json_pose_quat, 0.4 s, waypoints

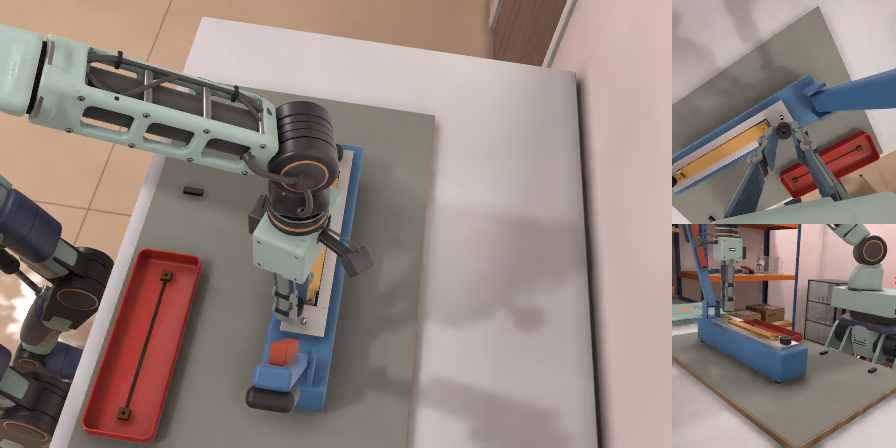R 578 -125 149, 0 -1 -100, -27 -96 1, 24. Base. Camera 635 -595 988, -2 58 -82, 99 14 7
{"arm": {"position": [0.578, -0.125, 0.149], "rotation": [0.003, 0.991, -0.135, 0.001], "gripper": 0.024}, "base": [0.000, 0.000, 0.000]}

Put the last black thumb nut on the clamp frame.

{"arm": {"position": [0.592, -0.129, 0.141], "gripper": 0.016}}
